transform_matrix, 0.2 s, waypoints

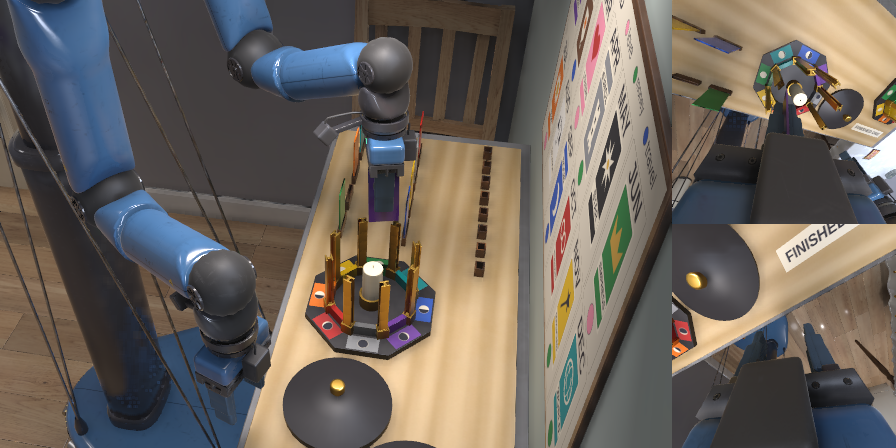R 309 -410 116, 0 0 -100, -34 -94 0, 54. L 453 -86 198, 5 -12 -99, 23 -96 13, 6. Base. Camera 544 -963 989, -13 71 -69, 98 18 0
right matrix: 0.942 -0.337 0.001 0.309 -0.337 -0.942 -0.001 -0.410 0.002 0.000 -1.000 0.116; gripper: 0.054
left matrix: 0.972 0.230 0.046 0.453 0.234 -0.964 -0.124 -0.086 0.016 0.132 -0.991 0.198; gripper: 0.006
base: 0.000 0.000 0.000

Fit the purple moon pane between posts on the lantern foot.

right matrix: 0.942 -0.337 0.001 0.309 -0.337 -0.942 0.000 -0.410 0.001 0.000 -1.000 0.115
left matrix: 0.864 0.503 -0.006 0.468 0.501 -0.860 -0.098 -0.120 -0.054 0.082 -0.995 0.204; gripper: 0.000
